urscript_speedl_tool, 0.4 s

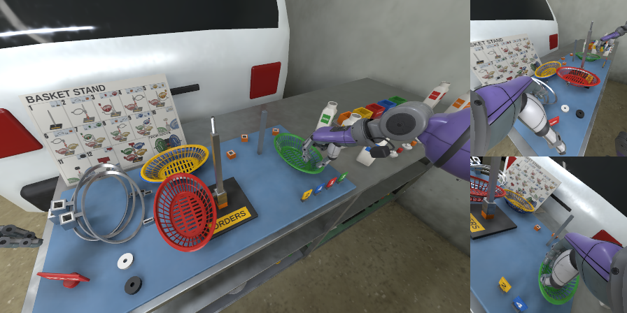R 233 371 373, -8 100 6, -70 -10 71, 21, tips 15 29 124, 24 65 125, 6 65 125, -10 40 66. L -366 325 65, 49 87 -8, -16 0 -99, 96, tips 15 12 123, 21 -106 124, 4 -106 125, -13 -107 122. Base. Head -11 44. Camera 1273, 0 69 72, 100 0 0

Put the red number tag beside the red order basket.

speedl(in_tool([-0.093, -0.143, 0.006, 0.07, -0.09, 0.61]), a=5) # right
rq_move(200) # right
set_thumb([0.000, 0.000, 0.000]) # right
set_index([0.000, 0.000, 0.000]) # right
set_middle([0.000, 0.000, 0.000]) # right
set_ring([0.000, 0.000, 0.000]) # right
speedl(in_tool([0.000, 0.000, 0.000, 0.00, 0.00, 0.00]), a=5) # left
rq_move(0) # left
set_thumb([0.000, 0.000, 0.000]) # left
set_index([0.000, 0.000, 0.000]) # left
set_middle([0.000, 0.000, 0.000]) # left
set_ring([0.000, 0.000, 0.000]) # left
set_base([0.000, 0.000, 0.000])
set_head([0.00, 0.00])
